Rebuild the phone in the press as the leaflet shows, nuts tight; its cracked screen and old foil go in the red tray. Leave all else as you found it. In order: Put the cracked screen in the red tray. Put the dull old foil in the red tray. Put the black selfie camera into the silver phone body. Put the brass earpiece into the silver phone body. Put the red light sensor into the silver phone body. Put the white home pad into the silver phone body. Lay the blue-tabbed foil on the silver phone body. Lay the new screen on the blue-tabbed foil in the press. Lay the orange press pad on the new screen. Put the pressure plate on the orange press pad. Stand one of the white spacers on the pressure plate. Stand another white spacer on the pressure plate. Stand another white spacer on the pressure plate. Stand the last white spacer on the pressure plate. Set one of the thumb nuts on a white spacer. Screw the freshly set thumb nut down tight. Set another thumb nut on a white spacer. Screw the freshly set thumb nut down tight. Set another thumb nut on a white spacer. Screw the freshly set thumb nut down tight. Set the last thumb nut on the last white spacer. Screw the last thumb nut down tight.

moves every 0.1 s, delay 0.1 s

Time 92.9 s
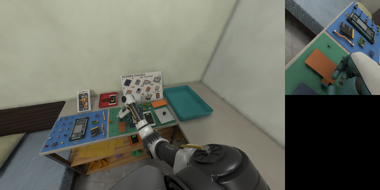C541 R467667360508600503405509469004t517533607i518561608m506543574r490540566l478539560e514623296 E468540

hold
hold
R501504500499500504500
R501509500497500507500
R502512500498500507500
R501510500499500504500
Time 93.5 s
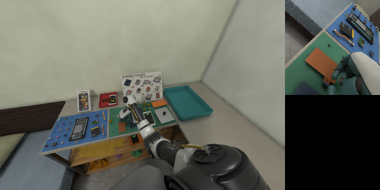C541 R468669360504600501405504469004t517533607i518561608m506543574r490540566l478539560e517624297 E468540

hold
R499500499
hold
hold
Rt500504500i500495500
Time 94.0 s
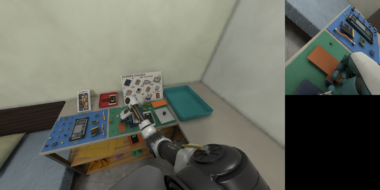C541 R468673360500600500405500469004t517533607i518561608m506543574r490540566l478539560e518624298 E468540

hold
Ri500495500
Ri501495500
Ri501495500
Rt500502500i500495500
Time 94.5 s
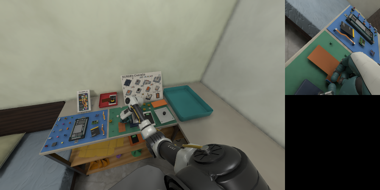C541 R468673360500600500405500469000t517537607i519555608m506543574r490540566l478539560e518624297 E468540

Rt500502500
Rt500504500
Rt500505499i500499499
Rt501501499i501498499l501500499
Rt501503498i501495497m500500498r500500498l501500498
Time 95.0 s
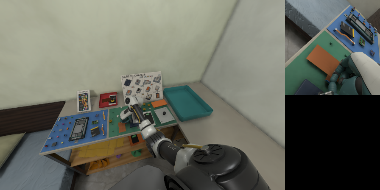C541 R468673360500600500405500469000t517540607i519552609m506543574r490540566l478539560e518624298 E468540

Rt501504497i501493496m500500497r500500497l501500497
Rm500500497
R499497499m500500497r500500497l501500497
R499493499i501495497m500500497r500500497
R499485499m500500497l501500498
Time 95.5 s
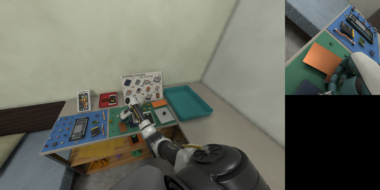C541 R468672360500600500405500469000t517539607i519551608m506543570r490540562l479539556e518624298 E468540

R500472499m500500497r500500497l500500498
R500458499
R500448499m500500497r500501497l500500498
R502443500
R511447508501502500500m500500497l500501498
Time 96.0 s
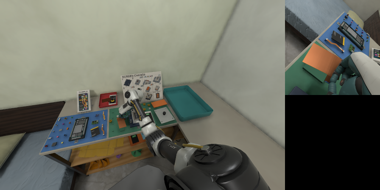C541 R468654360500600500405500469000t517539607i519551608m507543566r491540558l479539553e518623299 E468540

R521456518501504499500
R532474528502506498500m500501498r499501499
R539488535502507498500
R543498538503508498500l500501499
R542502537503508497500m500501499r500501499
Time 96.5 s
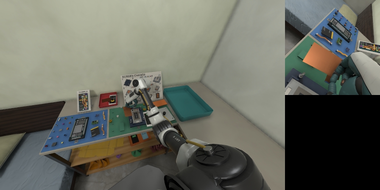C541 R482639373503600503403503478000t517539607i519551608m507544563r490541557l479540552e527617309 E468540

R533516529503507497500
R522529519502505498500
R511533508
R503525502
R499513499
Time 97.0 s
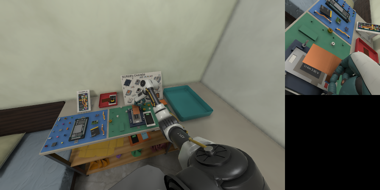C541 R495651385506600505401507486000t517539607i519551608m507545562r490542556l478541551e535613313 E468540

hold
hold
hold
R500502498500500498500
R500506498500500494500
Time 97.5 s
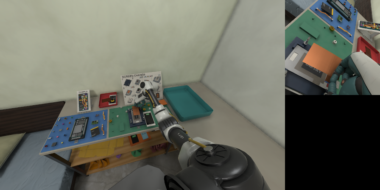C541 R495653385506600506401507486000t517539607i519551608m507545562r490542556l478541551e535614313 E468540

R499513497499500490500
R499517497499501487500
R499523497499500489500
R499524498500500494500
R500520498
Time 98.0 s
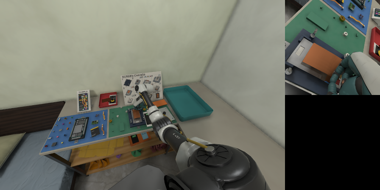C541 R496663384523597504404523486000t517539607i519551608m507545562r490542556l478541551e527613312 E468540

R500513498
R500505499
hold
hold
R500498498
R500498498
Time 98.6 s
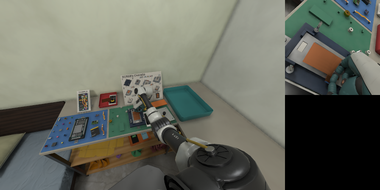C541 R496668384524597504404524487000t517539607i519551608m507545562r490542556l478541551e525614312 E468540

hold
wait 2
R500499500500501500500
R499499500500502500500
R499500500500502500500
hold
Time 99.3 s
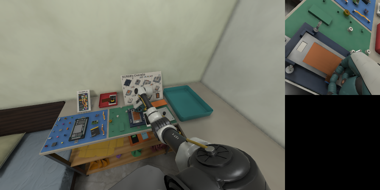C541 R496668384524597504404524488000t517539607i519551608m507545562r490542556l478541551e525613312 E468540

hold
hold
Rt500503498i500498499
Rt500501500i500499500
Rt500498500i500502500
